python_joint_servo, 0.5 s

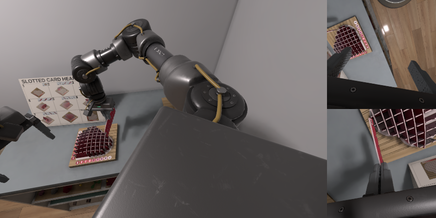R joints 93 43 -111 94 -71 1 -153, 530 -348 163, 0 0 -100, 91 41 0, 1. L joints 134 -11 -121 95 -45 40 -160, 454 -56 394, 0 0 -100, 0 100 0, 110. Torso joints 857. Base. Head -66 49. Camera 83 -71 730, 27 -60 -75, -91 -41 0
right.servo_j([1.623, 0.750, -1.944, 1.644, -1.233, 0.015, -2.676])
right.gripper.move(0.001)
left.servo_j([2.346, -0.196, -2.110, 1.653, -0.791, 0.701, -2.790])
left.gripper.move(0.110)
torso.move(0.857)
base.move(0.000, 0.000, 0.000)
head.move(-1.144, 0.855)

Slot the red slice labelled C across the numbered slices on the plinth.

right.servo_j([1.637, 0.412, -2.012, 1.352, -1.181, 0.149, -2.788])
right.gripper.move(0.000)
left.servo_j([2.347, -0.197, -2.109, 1.652, -0.791, 0.703, -2.790])
